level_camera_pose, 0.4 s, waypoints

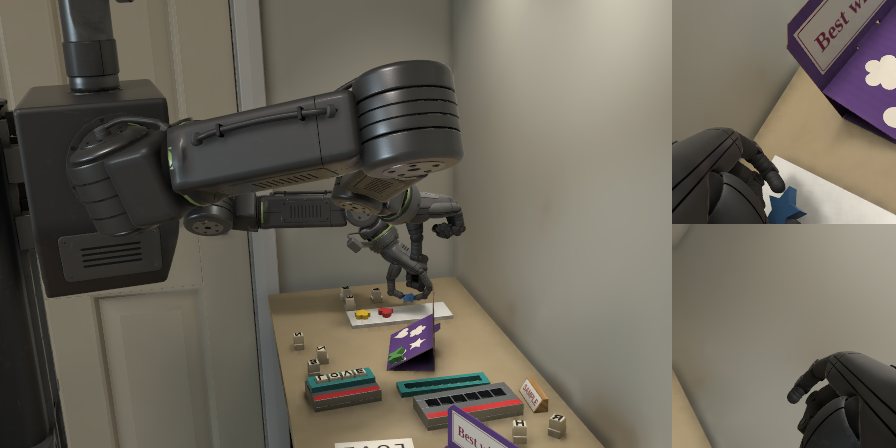R 138 355 1057, 29 93 23, 74 -37 56, 40, tips 13 3 97, 13 76 98, 5 37 62, -9 34 56, -18 33 50. L 119 573 1385, 0 100 1, -95 0 31, 14, tips 14 -21 91, 15 -57 92, 5 -38 54, -8 -35 49, -18 -34 44. Base. Camera 1408, -1 28 96, 100 4 0
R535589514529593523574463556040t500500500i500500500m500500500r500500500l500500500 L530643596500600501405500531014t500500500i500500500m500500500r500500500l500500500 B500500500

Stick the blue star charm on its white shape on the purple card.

Rt500500501 L529633589498600496414500552000t501494498i501507497m500500499r500499498l500499499
